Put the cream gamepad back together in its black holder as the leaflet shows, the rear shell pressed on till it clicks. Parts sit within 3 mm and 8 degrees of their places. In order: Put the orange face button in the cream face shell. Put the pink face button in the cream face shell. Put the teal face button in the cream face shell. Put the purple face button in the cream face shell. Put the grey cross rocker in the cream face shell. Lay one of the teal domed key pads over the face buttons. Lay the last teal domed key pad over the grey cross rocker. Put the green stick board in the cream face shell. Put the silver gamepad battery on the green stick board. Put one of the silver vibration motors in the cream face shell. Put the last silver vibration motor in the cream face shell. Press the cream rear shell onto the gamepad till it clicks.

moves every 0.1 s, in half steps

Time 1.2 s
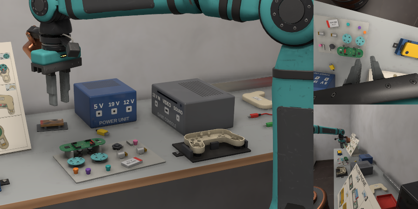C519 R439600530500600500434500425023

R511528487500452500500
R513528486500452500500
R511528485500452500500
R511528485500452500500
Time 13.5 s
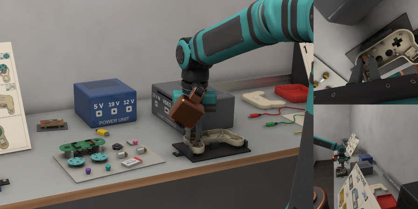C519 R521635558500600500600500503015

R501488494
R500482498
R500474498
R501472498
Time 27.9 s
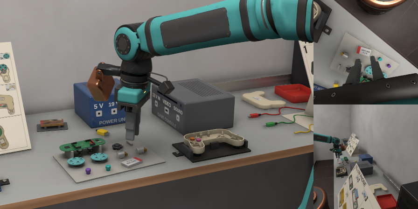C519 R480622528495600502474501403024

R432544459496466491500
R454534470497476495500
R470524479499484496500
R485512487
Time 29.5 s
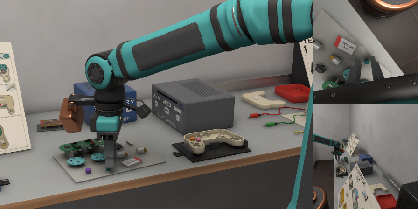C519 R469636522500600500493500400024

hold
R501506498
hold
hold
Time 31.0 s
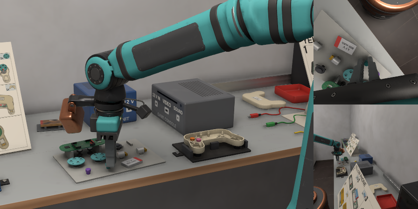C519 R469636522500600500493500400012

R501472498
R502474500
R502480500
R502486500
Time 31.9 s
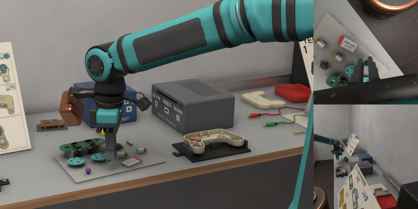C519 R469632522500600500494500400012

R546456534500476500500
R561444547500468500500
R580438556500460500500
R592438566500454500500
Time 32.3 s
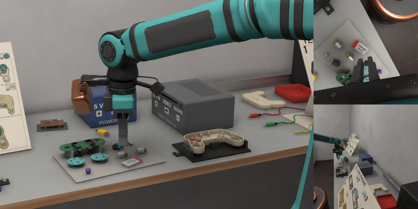C519 R478624529500600500510500400012

R606448571500450500500
R613464575502450500500
R618486576502450500500
R618506576501450498500
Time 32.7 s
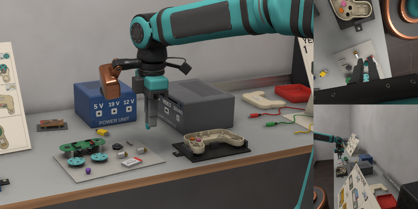C519 R495617541499600500537500407012

R615530573501450498500
R608548570501450498500
R593556557501456498500
R575554545501462498500
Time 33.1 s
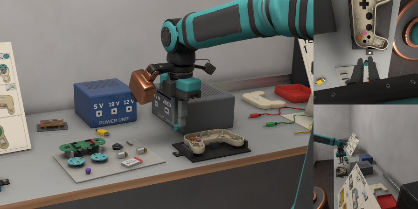C519 R513624553499600500561500421012

R553540532501474498500
R536528520501482498500
R521516511
hold
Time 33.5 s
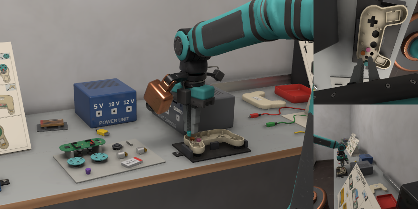C519 R520629557500600500571500429012

R504502501500498500500
hold
hold
hold
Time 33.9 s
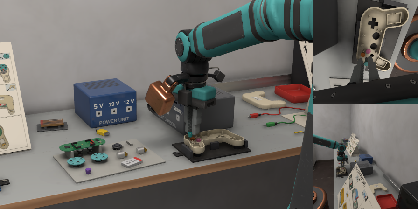C519 R521630557500600500572500430012

R500500498500498500500
R500504498500496500500
R500508498
R500512498
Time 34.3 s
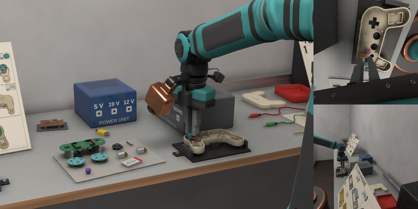C519 R521631557500600500573500431012

R501514498
R501514498
R501512498
R501510498
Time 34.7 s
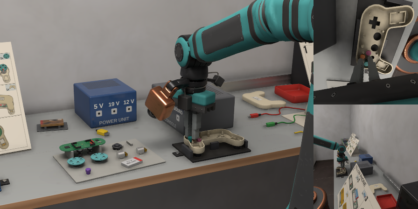C519 R521633557500600500573500431012

R500508498
hold
R500502500
hold
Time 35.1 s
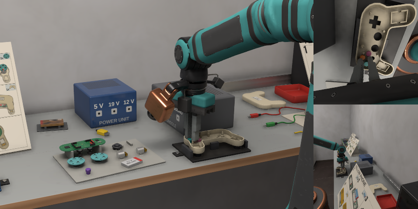C519 R521635557500600500573500431012

hold
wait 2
R501498498502500500503
hold
hold
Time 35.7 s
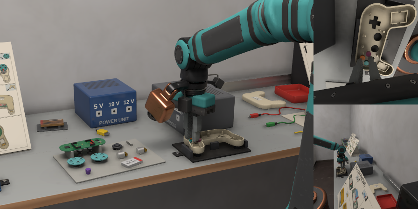C519 R521635557500600500573500431015

R504498501
R505494503
R504490501
R502482500
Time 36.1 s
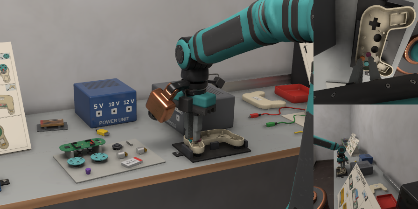C519 R521634558500600501573500431015

R501474498
R500472498
R500476498
R500482498
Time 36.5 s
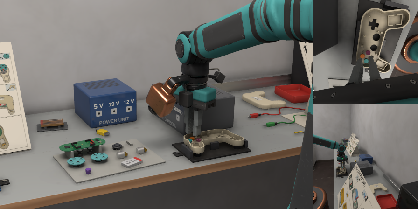C519 R521630558500600501573500431015

hold
hold
R502496500
hold
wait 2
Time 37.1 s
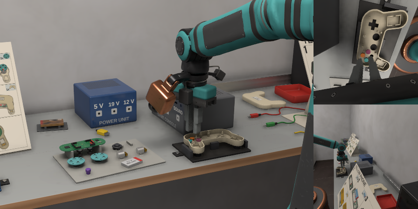C519 R521629558500600501573500431015

R487488491500502500509
R472476480500504500500
R450460465500508500500
R433452453500510500500
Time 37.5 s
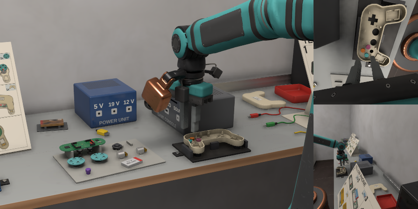C519 R518626555500600501571500430024

R411450440500512500500
R396454431500514500500
R385464425500514502500
R380476425499514502500
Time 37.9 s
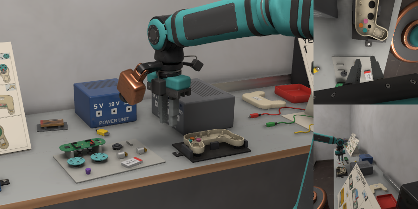C519 R502619545501600501566500425024

R376490425499516502500
R375498426499516502500
R375508426499516502500
R376516424499514502500
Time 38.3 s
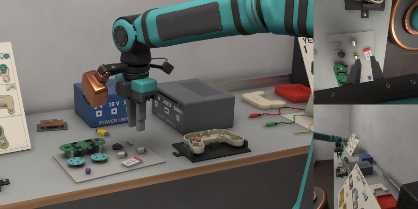C519 R482618534501600501559500419024

R380530425499516502500
R385540427499514502500
R402546436499514502500
R420546450499510502500
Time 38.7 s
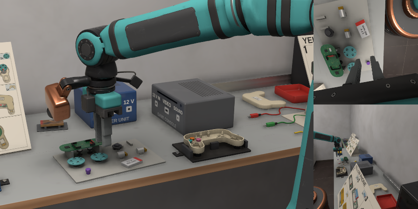C519 R465623523501600501553500415024

R444536464499508502500
R466526478
R482514486
hold
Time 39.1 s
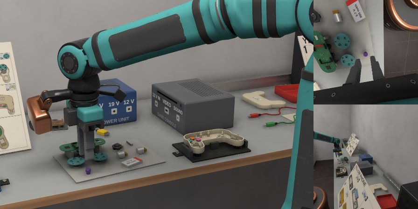C519 R455629517500600500549500413024

R497502497500502500500
hold
hold
hold
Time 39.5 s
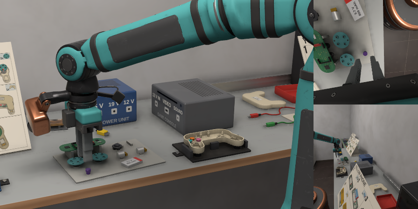C519 R454630517500600500548500412024

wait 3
R504498499
hold
hold
R502506500
R502514500
R502522501
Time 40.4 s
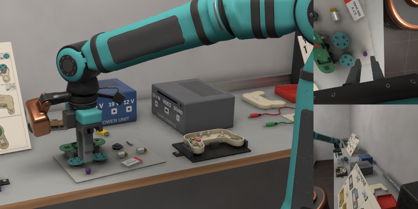C519 R455631517500600500548500412024

R504526501
R504524499
R504522499
R502516500
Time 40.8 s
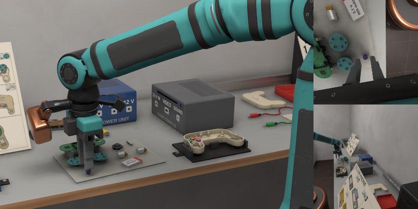C519 R455635517500600500548500412024

R502512500
R502508500
R501504498
R501502498
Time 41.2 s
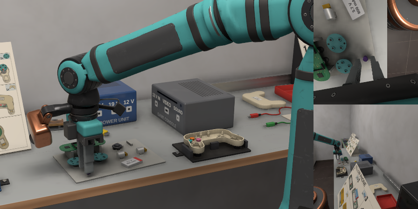C519 R455637517500600500548500412024

hold
hold
R502498500500500502486
hold
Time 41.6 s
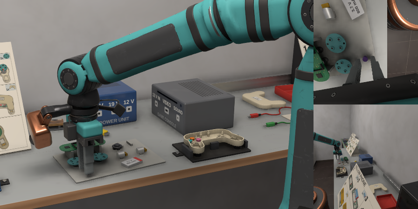C519 R455638517500600500548500412019

hold
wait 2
R502496500
R502492500
R502486500
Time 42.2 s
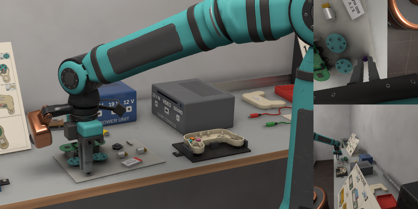C519 R455637517500600500548500412012

R502478500
R502474500
R503470497
R503474497
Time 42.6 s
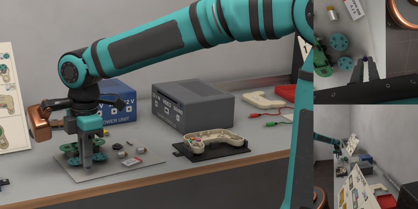C519 R455634517500600500548500412012

R502480500
R502488500
hold
hold
hold
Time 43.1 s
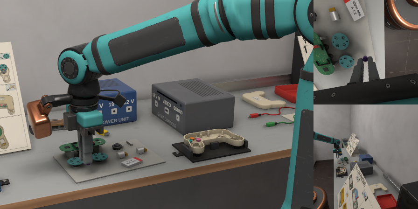C519 R455632517500600500548500412012

R516486506500502500500
R530472513500504500500
R554454526500508500500
R573442536500512500500
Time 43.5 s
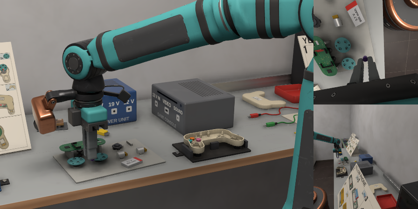C519 R457629518500600500547500412012

R592436547500514500500
R607438556500516500500
R619450563500516500500
R626462568502518500500
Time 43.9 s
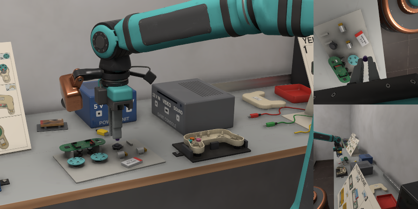C519 R474619528499600500539500408012

R630478569501518498500
R630492569501518498500
R630506569501516498500
R628518569501516498500
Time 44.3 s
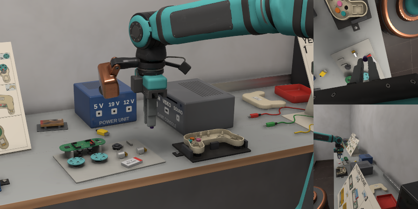C519 R495617539499600500530500405012

R626534568501518498500
R619546563501518498500
R602554555501516498500
R583552543501512498500
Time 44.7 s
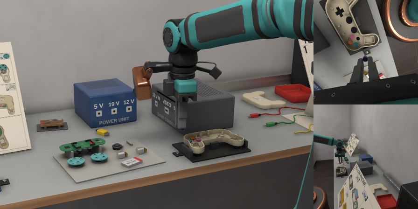C519 R514623550499600500520500402012

R557542529501508498500
R537530518501506498500
R521516509
R511508503
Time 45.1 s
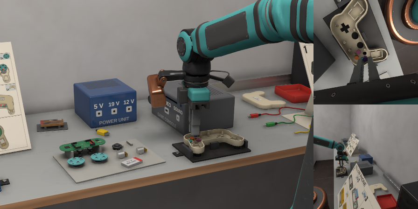C519 R522629554500600500516500401012

hold
R502500500
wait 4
R500498498
hold
hold
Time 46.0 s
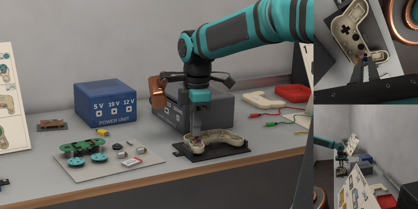C519 R522630554500600500516500401012

R500500498
R500504498
R500508498
R500512498
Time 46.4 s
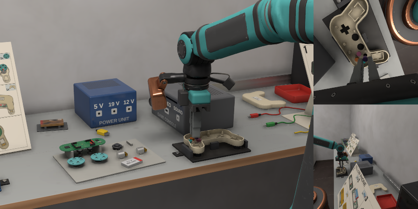C519 R522631554500600500516500401012

R501514498
R502514500
R502512500
R500510500
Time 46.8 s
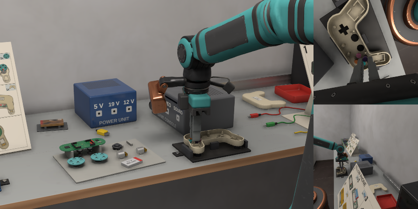C519 R522633554500600500516500401012

R500508498
R500506498
hold
hold
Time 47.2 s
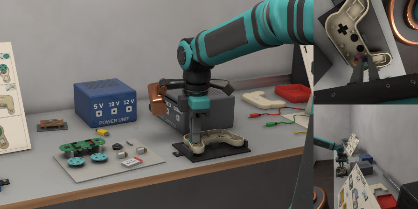C519 R522634554500600500516500401012

hold
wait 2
R501498498500500500503
hold
hold
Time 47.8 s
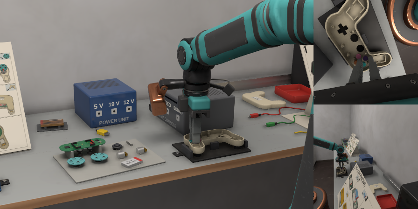C519 R522634554500600500516500401015

R500498500
R500496502
R500490502
R500482500
R501474498
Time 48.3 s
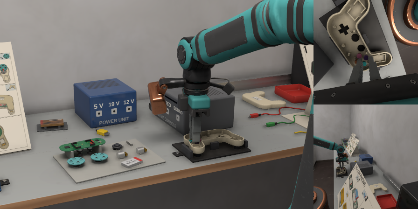C519 R522633554500600500516500401015

R501472498
R501476498
R500482500
R500488498
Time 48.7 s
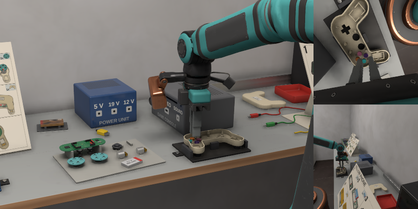C519 R522630554500600500516500401015

hold
hold
hold
hold
R491490498500494500515
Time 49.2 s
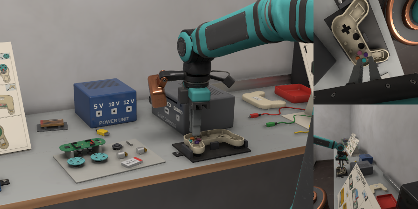C519 R522629554500600500516500401015

R479482499500486500500
R461470499500476500500
R446462499500470500500
R430458501500462500500
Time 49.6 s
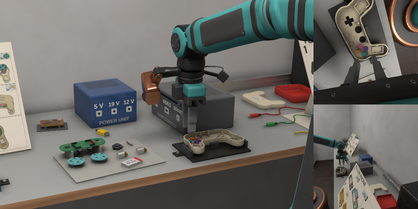C519 R517625554501600500526500404030

R419460499500456500500
R412466501500454502500
R407476500499452502500
R405486499499454502500
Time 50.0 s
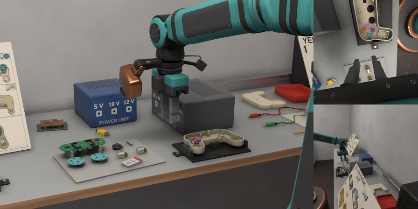C519 R505620555501600501547500412030

R403496499498452500500
R403510499500454500500
R405518499500452500500
R409530500500454502500
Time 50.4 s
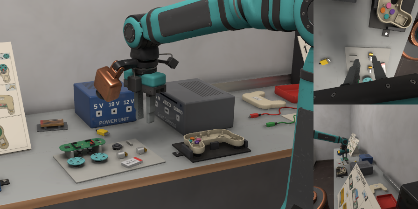C519 R487621555501600500571500430030

R415538498499454502500
R428540499499458502500
R442536498500466502500
R460526497500476502500
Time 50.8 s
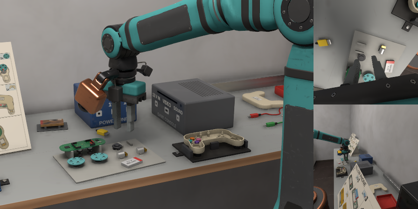C519 R474627555500600500586499449030

R475518498500484502500
R487510499
R494504499500496500500
R498500499500498500500
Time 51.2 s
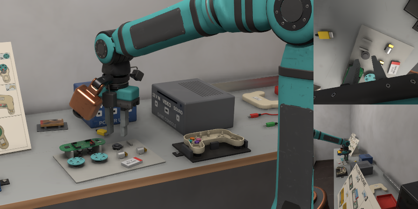C519 R471630555500600500589500455030

hold
hold
R502496500
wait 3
R502506500500500500492
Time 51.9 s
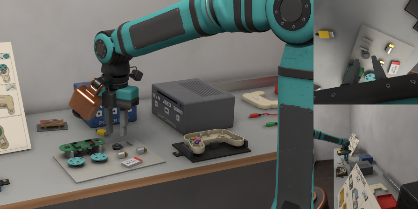C519 R471630555500600500590500456030

R502514500500502500500
R502524500
R501528498
R501526498
